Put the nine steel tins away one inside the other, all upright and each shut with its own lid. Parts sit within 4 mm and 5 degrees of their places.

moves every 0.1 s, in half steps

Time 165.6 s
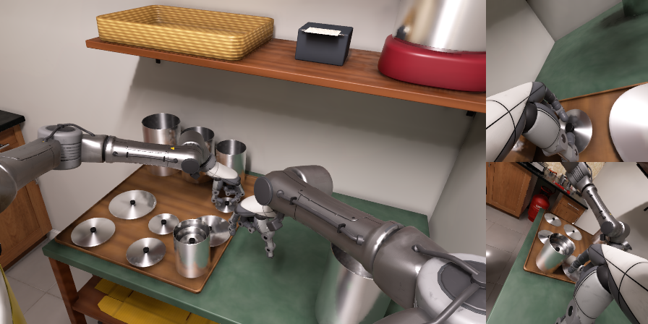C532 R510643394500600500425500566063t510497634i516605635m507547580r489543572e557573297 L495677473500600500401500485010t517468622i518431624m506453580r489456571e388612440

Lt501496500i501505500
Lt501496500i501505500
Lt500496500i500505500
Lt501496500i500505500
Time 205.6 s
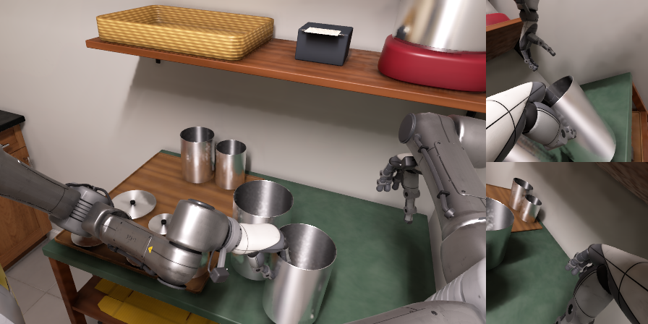C532 R588613399500600500494500600093t510497634i525606636m507605636r488606632e557567293 L523642372527596511411529465000t517456634i525441635m505443635r489437631e414628400

Lt500468484
Lt500468484
Lt500468484
Lt500468484
L496496501t500468484
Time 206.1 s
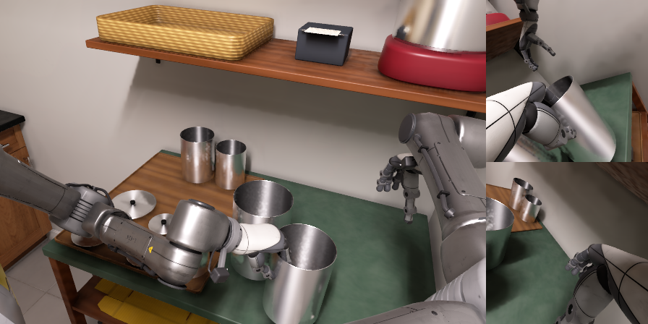C532 R588613399500600500494500600093t510497634i525606636m507605636r488606632e557567293 L523642372527596510411529465000t517456634i525441635m506443635r489437631e414629400

Lt500468484
Lt500468484
Lt500468484
Lt500468484
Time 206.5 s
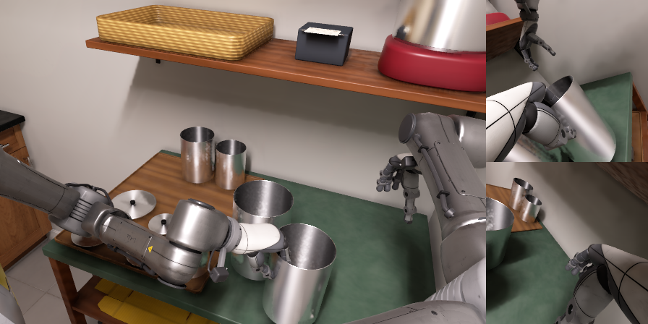C532 R588613399500600500494500600093t510497634i525606636m507605636r488606632e557567293 L522642372527596510411529465000t517456634i525441635m506443635r489437631e413628400

L499496499t499468484
L504504501t499468484
L510512504t499468484
L508516506t499468484
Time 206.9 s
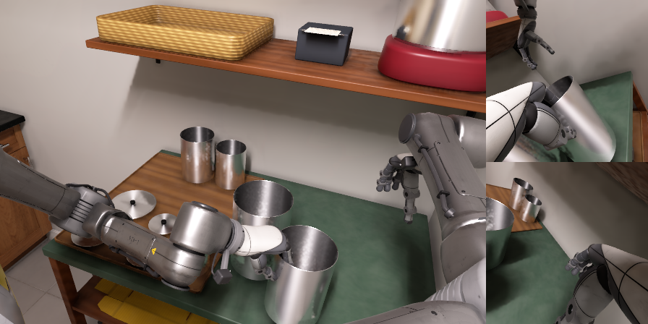C532 R588613399500600500494500600093t510497634i525606636m507605636r488606632e557567293 L524644373526596511411528465000t517456634i525441635m506443635r489437631e414629400

L503516503t499468484
L493512499t499468484
L489508497t499468484
L492502497t499468484
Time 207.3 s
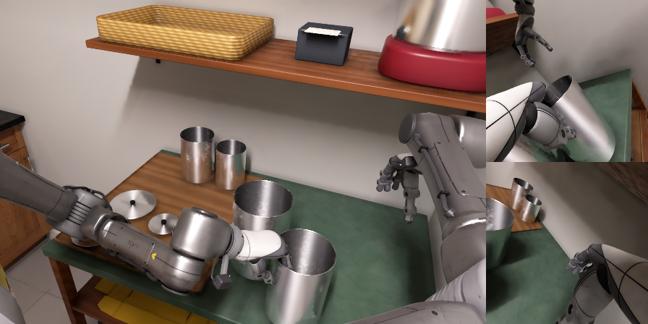C532 R588613399500600500494500600093t510497634i525606636m507605636r488606632e557567293 L524647373527596511411529465000t517456634i525441635m506443635r489437631e412630399

Lt499468484
Lt499468484
L497498500t499468484
L497500500t499476489i497512495m500509495r500502499
Lt499491497i499504498m500503498r500501500
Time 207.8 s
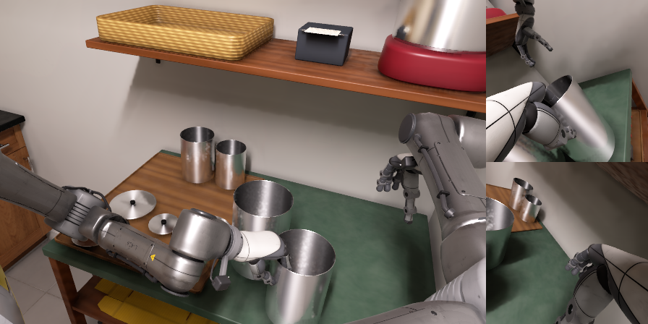C532 R588613399500600500494500600093t510497634i525606636m507605636r488606632e557567293 L524648373527596511411529465000t517456634i525441635m506443635r489437631e411630399

Lt500501500i501500500m500499500r500499500
Li501500500
Li500499500r500499500
Lt500500499m500499500r500499500
Lt500502500i500497500m500497500r500497500
Lt499507500i500493500m500490500r500493500
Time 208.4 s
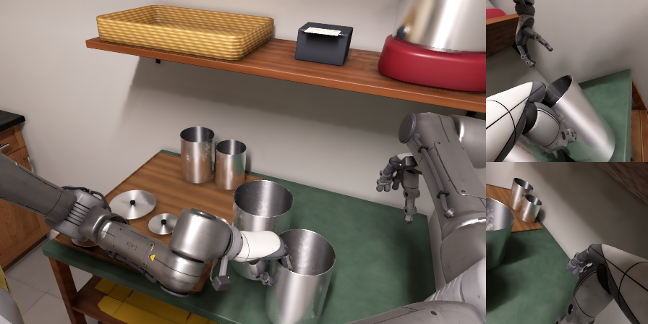C532 R588613398500600500494500600093t510497634i525606636m507605636r488606632e557567293 L524648373527596511411529465003t517459634i526438635m506440636r489435631e411630399

Lt498511500i499490500m500489499r500490500
Lt498512500i499488500m500489499r500489500
Lt498511500i499488500m500490500r500488501
Lt499508500m500492500
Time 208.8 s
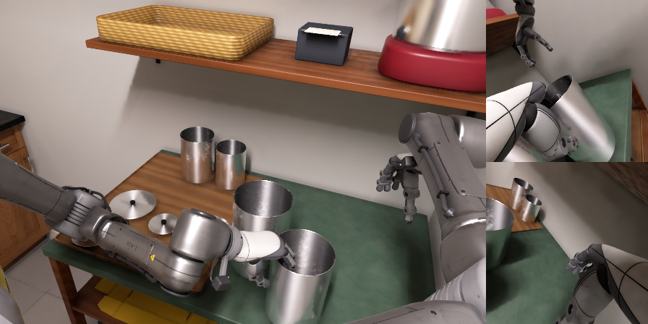C532 R588613399500600500494500600093t510497634i525606636m507605636r488606632e557567293 L524648373527596511411529465031t515472634i525424635m506426635r489422631e411630399

Lr500496500
Li500500501m500498500
Lr500502500
Li500501500
Lr500503500
hold
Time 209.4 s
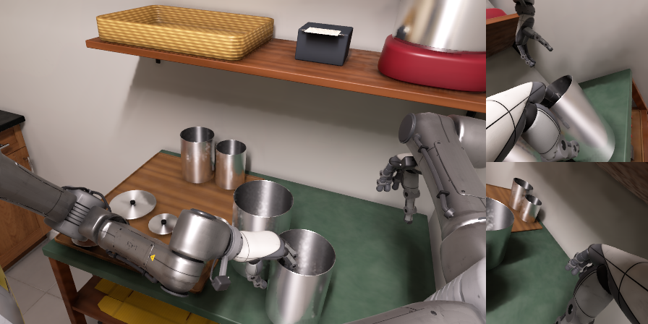C532 R588613399500600500494500600093t510497634i525606636m507605636r488606632e557567293 L524648373527596511411529465039t514477634i525422635m506422635r489420631e411630399

hold
R493500493500494500500 L499478499t499504500i500496500m500496500r500496500
R489504486500488500500 L499456499t499508500i500492500m500492500r500492500e523484514
R485506476500480500500 L499428499t498510500i500490500m500490500r500490500e534476520
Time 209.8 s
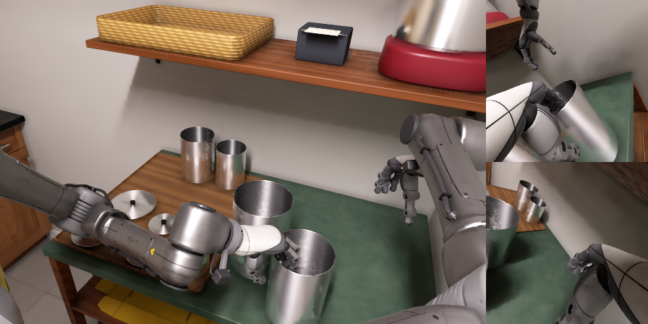C532 R587614397500600500488500599093t510497634i525606636m507605636r488606632e557568292 L524642373527596511411529465050t513482634i525416635m506416635r489415631e413629400

R480510469500472500500 L499410499t498511500i500489500m500489500r500490500e542470520
R478512463500466500500 L497406500t498511500i500489500m500489500r500490500
R476514462500464500500 L493418504500500503500t498511500i500489500m500489500r500489500
R473512462499464501500 L487446510500510506500t498511500i500490500m500489500r500489500
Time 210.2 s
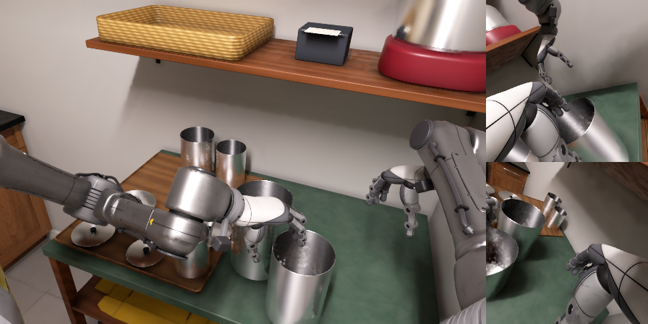C532 R583616390501600501465500593093t510497634i525606636m507605636r488606632e558570287 L523624373527596510411529465079t511496634i525401635m506401635r489401631e420623403

R473512462499464501500e501502493 L483474517500520508500t499509500i500491500m500491500r500491500
R473514462499464501500e501500493 L479494524500530511500i500495500
R473514462499464501500 L477500528500534514500
R473514462499464501500 L476504530500536514500
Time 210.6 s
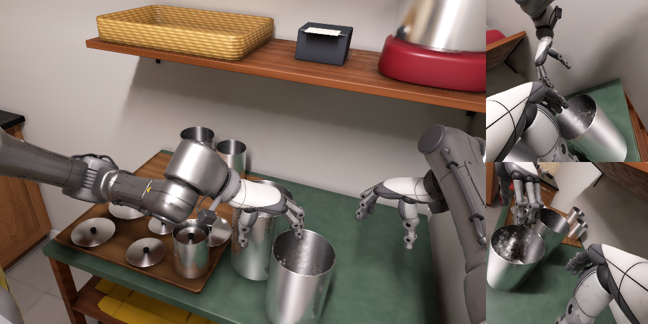C532 R578620382500600500442500581093t510497634i525606636m507605636r488606632e559571283 L519623378520598506403520486093t510504634i525394635m506394635r489394632e417617413

R475512460500464500500 L474504528500536514500
R475512460500464500500 L476504527500536514500
R475514460499464501500 L477504525500536514500
R475514463499464501500 L476506527497538514500
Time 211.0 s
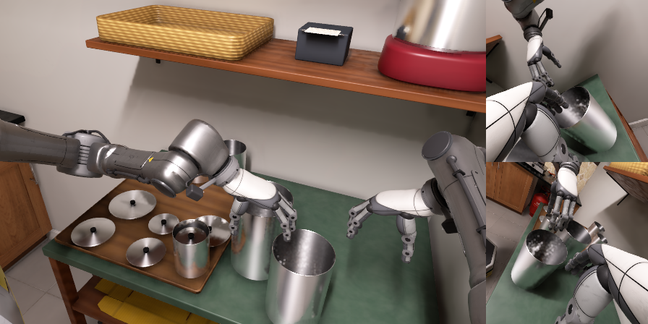C532 R573623374500600501423500564093t510497634i525606636m507605636r488606632e560573280 L514625384511599503401510512093t510504634i525394635m506394635r489394631e410607423

R475514463499464501500 L476504527497536514500
R473514464497466500500 L477504525499534513500
R472514466497468500500 L483506523499530513500
R468514476499476501500 L493508516499522510500
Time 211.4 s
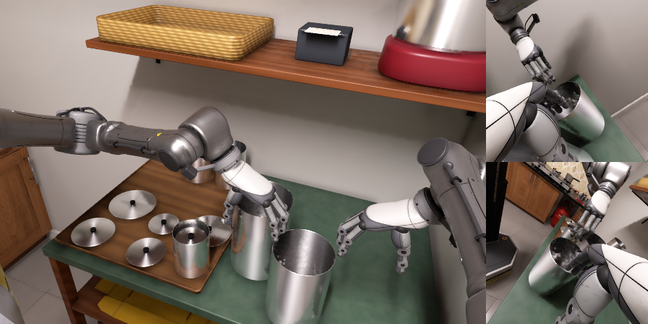C532 R568626367501600500410500544093t510497634i525606636m507605636r488606632e559575279 L510626389502600500406501535093t510504634i525394635m506394635r489394631e407596431

R463516488499484501500 L503510509500514506500
R465512498 L513510501500508503500
R473508504 L518508496
R486502503 L513504493
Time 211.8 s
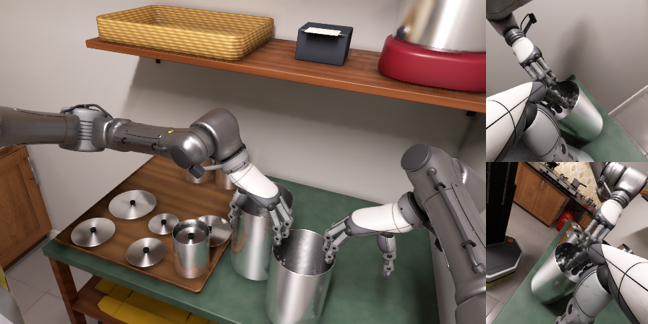C532 R562629368500600500408500540093t510497634i525606636m507605636r488606632e559577278 L513629389499600500408499540093t510504634i525394635m506394635r489394631e409594431

R493500499
hold
hold
hold
hold
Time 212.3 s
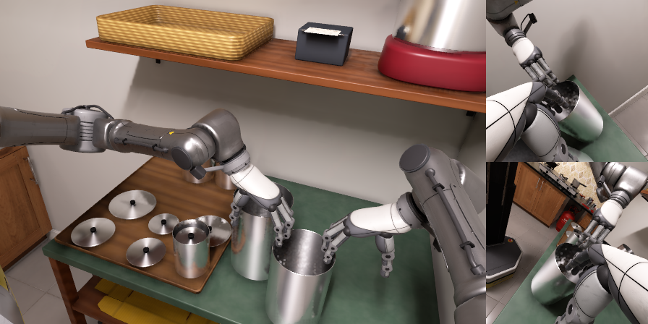C532 R561629367500600500408500540093t510497634i525606636m507605636r488606632e559577278 L513629389500600500408500540093t510504634i525394635m506394635r489394631e410594431

R499498501
hold
R497498500
hold
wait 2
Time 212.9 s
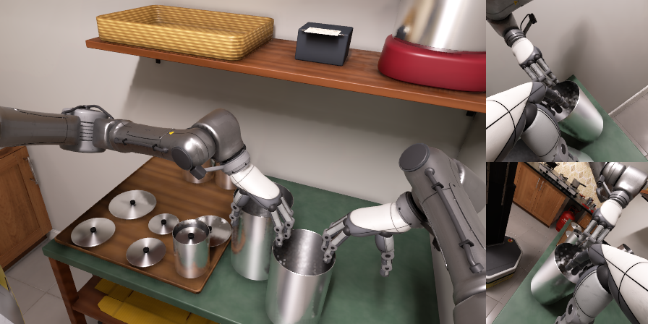C532 R561629368500600500408500540093t510497634i525606636m507605636r488606632e559577279 L513629389500600500408500540093t510504634i525394635m506394635r489394631e410594431

R499508499 L497512497
R497518500 L497524497
R497524500 L499528499
R497522500e496504510 L497524500
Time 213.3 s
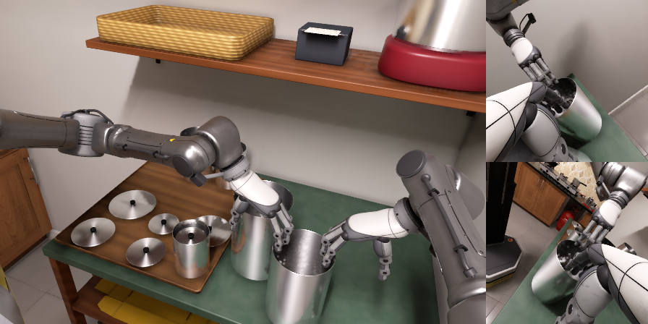C532 R561633368500600500408500540093t510497634i525606636m507605636r488606632e558579279 L513633389500600500408500540093t510504634i525394635m506394635r489394631e409597430

R497518497501500499500 L496520499
R500514497 L496516499
R503508494 L494508500
R506502494 L490502501
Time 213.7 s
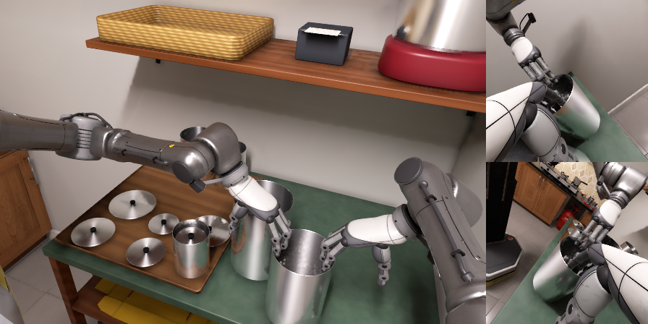C532 R562636368500600500408500540093t510497634i525606636m507605636r488606632e558580279 L512636389500600500408500540093t510504634i525394635m506394635r489394631e408598429

R510498493 L486498503
R510498493 L484498504
Rt500500499
R504498496i500495501 Li501507501
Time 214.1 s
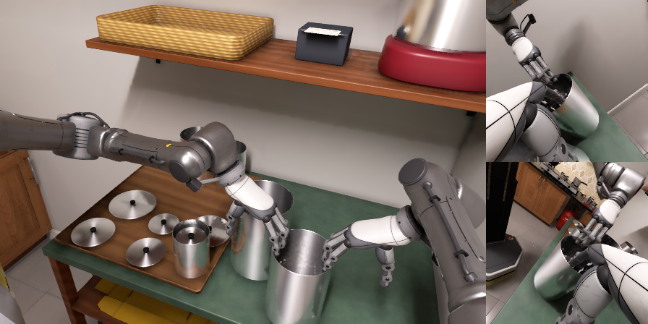C532 R563636367500600500408500539096t510497634i525610635m507607636r488610631e558580279 L511636389500600500408500540097t510504634i525389634m506392635r489391631e406598430

Ri500493501m499498500r500495501 Li501508502m500503500r500504500
R504496496r500494501 L494496503i501509502r500505501
R504486496i500492501m499497499r500493501 L493488501i500510503m500504501
R503472494i500491502 L493474501i500511503r500506501
